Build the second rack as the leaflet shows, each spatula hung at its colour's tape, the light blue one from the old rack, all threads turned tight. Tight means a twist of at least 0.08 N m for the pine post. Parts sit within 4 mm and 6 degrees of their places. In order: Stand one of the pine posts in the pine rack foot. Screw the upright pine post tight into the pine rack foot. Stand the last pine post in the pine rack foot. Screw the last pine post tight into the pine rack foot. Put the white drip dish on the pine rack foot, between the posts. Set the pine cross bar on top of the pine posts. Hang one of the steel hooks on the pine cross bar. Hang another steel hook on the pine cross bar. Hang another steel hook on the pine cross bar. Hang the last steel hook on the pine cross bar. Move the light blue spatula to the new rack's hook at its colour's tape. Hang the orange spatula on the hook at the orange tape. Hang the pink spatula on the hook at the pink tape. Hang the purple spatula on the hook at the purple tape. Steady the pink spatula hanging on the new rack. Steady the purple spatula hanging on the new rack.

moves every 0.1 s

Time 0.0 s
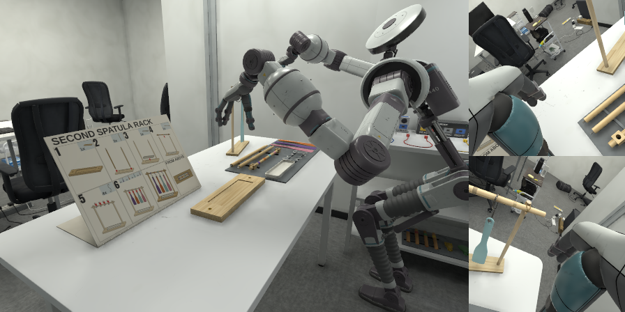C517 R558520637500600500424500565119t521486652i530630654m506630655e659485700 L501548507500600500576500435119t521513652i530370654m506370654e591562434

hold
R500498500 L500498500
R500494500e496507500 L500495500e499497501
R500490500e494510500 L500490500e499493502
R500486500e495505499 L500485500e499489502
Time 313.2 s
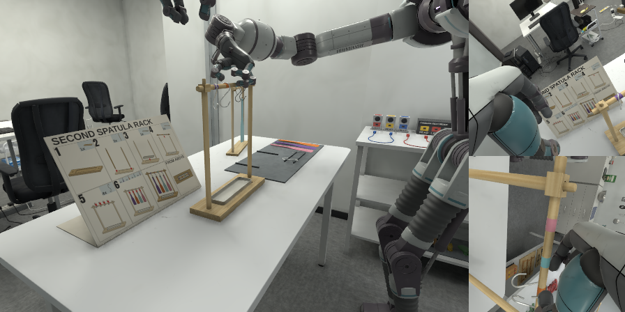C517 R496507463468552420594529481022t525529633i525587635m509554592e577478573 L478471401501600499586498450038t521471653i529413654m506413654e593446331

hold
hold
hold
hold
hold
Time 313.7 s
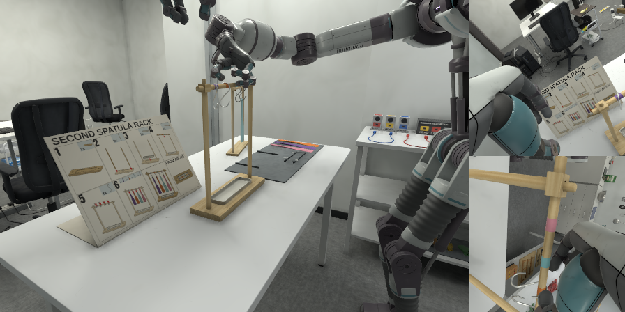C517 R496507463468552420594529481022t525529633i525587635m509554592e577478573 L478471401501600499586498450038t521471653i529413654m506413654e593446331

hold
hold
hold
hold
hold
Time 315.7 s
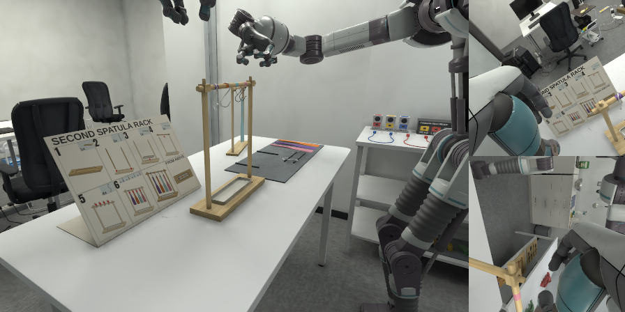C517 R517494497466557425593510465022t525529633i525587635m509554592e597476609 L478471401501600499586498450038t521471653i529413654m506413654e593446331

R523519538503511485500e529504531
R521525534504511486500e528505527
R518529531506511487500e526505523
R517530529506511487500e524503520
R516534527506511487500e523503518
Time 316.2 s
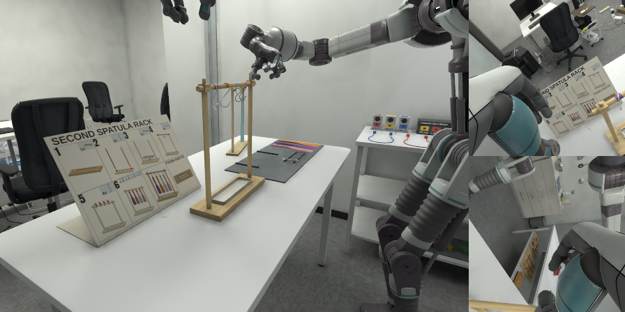C517 R528508516467572438583491445022t525529633i525587635m509554592e612478624 L478470401501600499586498450038t521471653i529413654m506413654e593446331

R516536526507511488500e522503516
R515537525508512488500e521502514
R515539523508512488500e519503513
R515540522508512489500e518503512
R516542522508512489500e518503511
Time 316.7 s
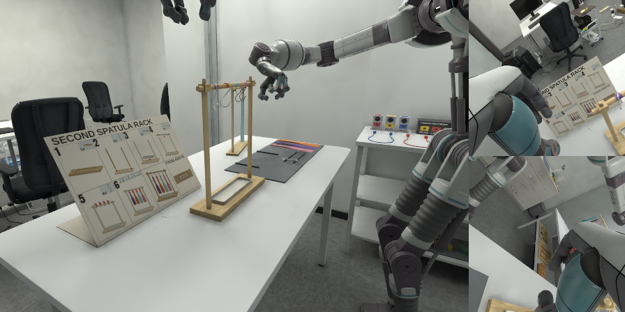C517 R537530530473586456566483426022t525529633i525587635m509554592e623480631 L478471401502600499586498450038t521471653i529413654m506413654e593447331

R515540521508512490500e517502510
R516541520509512490500e515503508
R516541519509513490500e514503507
R515539520509513490500e513502507
R516541519508513490500e512503506
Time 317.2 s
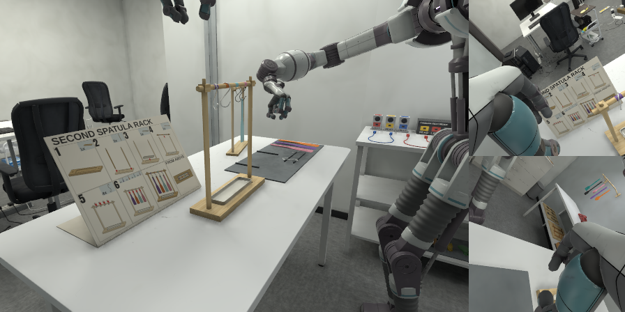C517 R546552542482595476543486411022t525529633i525587635m509554592e631481636 L478470401501600499586499450038t521471653i529413654m506413654e593446331

R517543519508513491500e512504505
R518542520509512492500e512503504
R519542519509512492500e510504503
R518543518508512492500e509506503
R516543517508511493500e507508501
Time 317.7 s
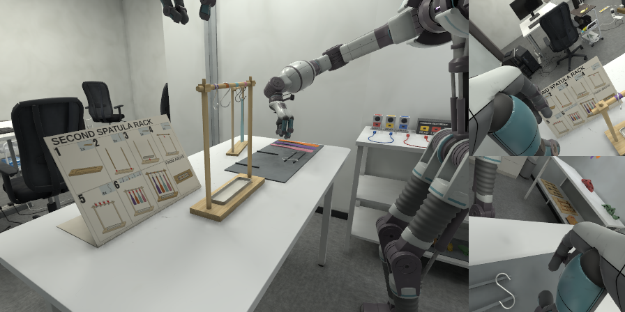C517 R556576553495600494519495402022t525529633i525587635m509554592e637484638 L478471401501600499586498450038t521471653i529413654m506413654e593446331

R511541512506508495500e503510498
R506537507503505497500e500512496
R504532503e498513495
R502525501
R499512500
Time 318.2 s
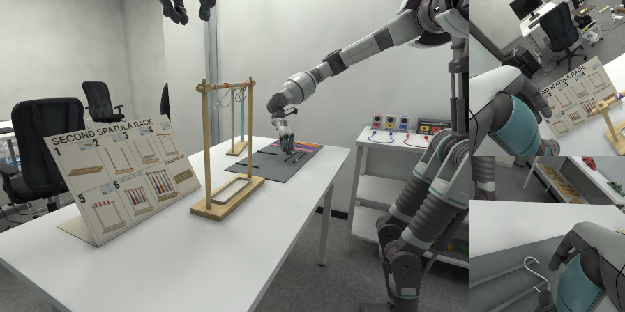C517 R560594558500600500510500401022t525529633i525587635m509554592e637491636 L478471402501600499586498450038t521471653i529413654m506413654e593447331

hold
hold
hold
R500501499
R500502498501499500500
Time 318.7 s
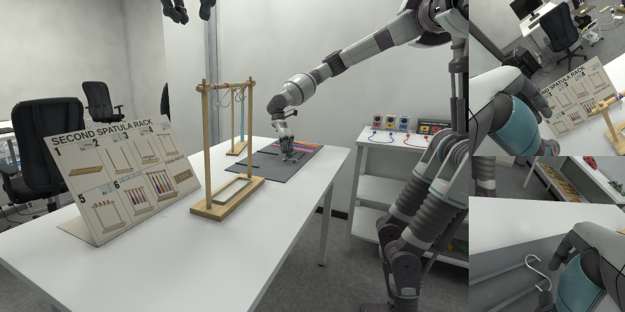C517 R560596557500600500511500401022t525529633i525587635m509554592e637491635 L478471401501600499586498450038t521471653i529413654m506413654e593447331

R500503497
R500503496500498500500
R500503496
R500503497500499500500
R500504498500499500500
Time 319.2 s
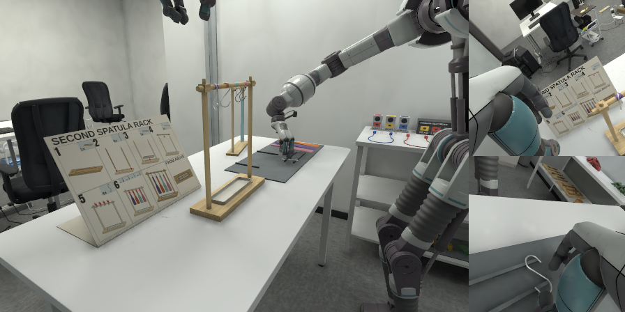C517 R560597556500600501513501401022t525529633i525587635m509554592e635492634 L478471401501600499586498450038t521471653i529413654m506413654e593447331

R500505499
R500505500
R500505500
R500505500
R500503500
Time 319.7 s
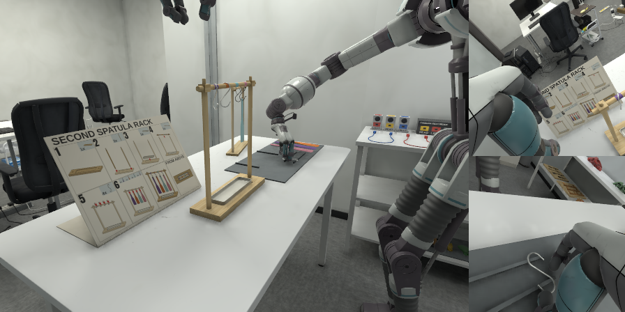C517 R559600556500600500514500401022t525529633i525587635m509554592e635494633 L478471401501600499586498450038t521471653i529413654m506413654e593447331

hold
hold
Rt499503500i500496500
Rt500505500i501495500
Rt500504500i501495500
Rt500503500i501495500
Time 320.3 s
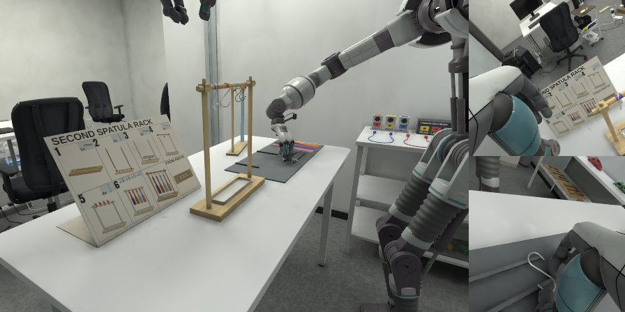C517 R560600555500600500514500401015t524533633i526582635m509554592e635494633 L478471401501600499586498450038t521471653i529413654m506413654e593447331

Ri501495500
Rt499502500i500495500
Rt500503500i500495500
Rt500499500i500499500
Rt500502499i500498499m500500498
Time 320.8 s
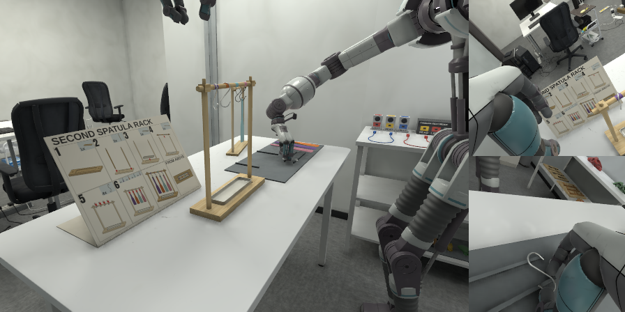C517 R560600555500600500514500401011t524534633i526577636m509554592e635494633 L478471401501600499586498450038t521471653i529413654m506413654e593447331

R500501500m500499496
Rt501504499i501497499
Ri501496499m500500496
Rm500500496
Rm500500496
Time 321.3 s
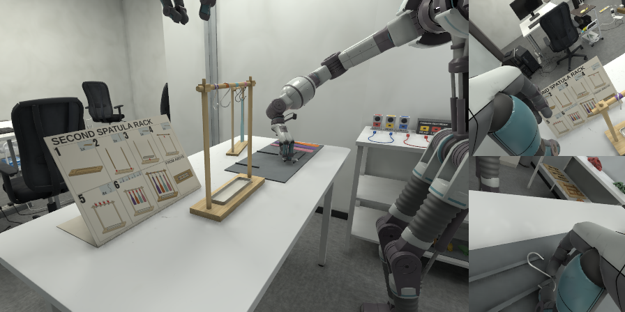C517 R559600555500600500514500401010t525535634i527577636m509553586e635494633 L478471401501600499586498450038t521471653i529413654m506413654e593447331

Rm500500496
R500498500
R500495500m500501498
R500491500
R500489500t500503498m500502498
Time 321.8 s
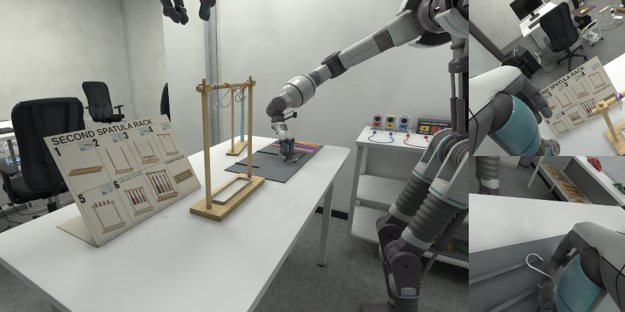C517 R560597555500600500514501401011t525535634i527577636m509554582e635493634 L478471402501600499586498450038t521471653i529413654m506413654e593447331

R500482500e501488505
R500471499500499500500e502483507
R499460495499496502500e503481508
R500454489496493504500e503484507
R499452483494489505500e501486505
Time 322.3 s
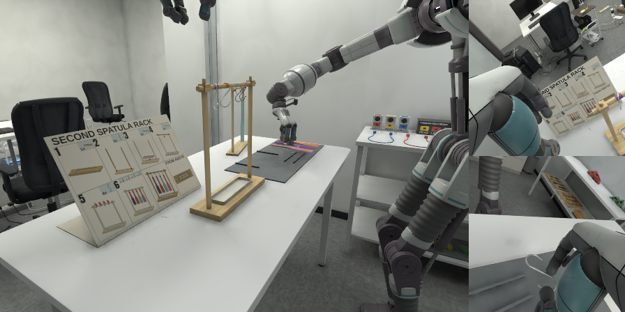C517 R559578552495600497521498402011t525535633i527577636m509556581e637485637 L478471401502600499586498450038t521471653i529413654m506413654e593446331

R497452479493487506500e497489503
R495453476493486507500e494491500
R494456474492486507500e491493498
R492456472492486508500e488493496
R493459470492486508500e485496493
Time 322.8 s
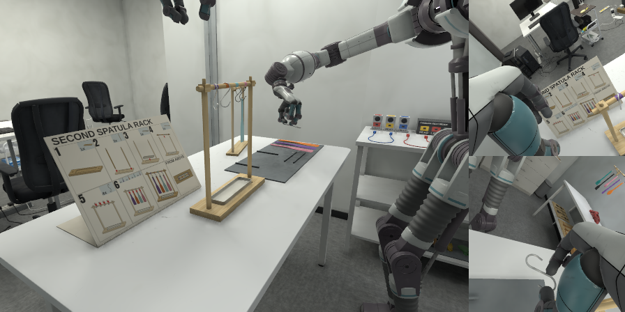C517 R556553537484597481547490412011t525535633i527577636m509556581e633480637 L478471401502600499586498450038t521471653i529413654m506413654e593446331

R490460469492486508500e482498491
R488461468492486508500e479498489
R488464466492486508500e477500487
R486464465492486508500e476499484
R484466465492487509500e474500482
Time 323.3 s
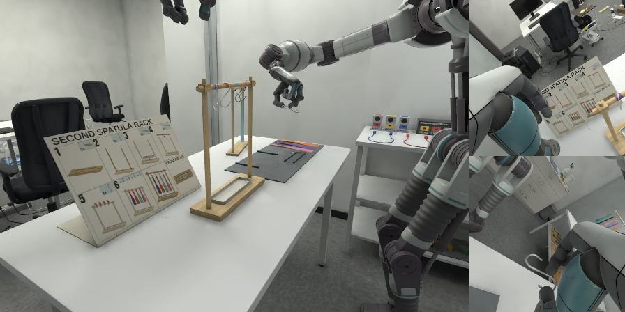C517 R549532518477589462570488429011t525535633i527577636m509556581e622479631 L478470402501600499586498450038t521471653i529413654m506413654e593446331

R483468464492487509500e473501480
R484471463492487508500e471502478
R481469462492488509500e471500476
R480473461493488510500e470501473
R478474461493488510500e470500471
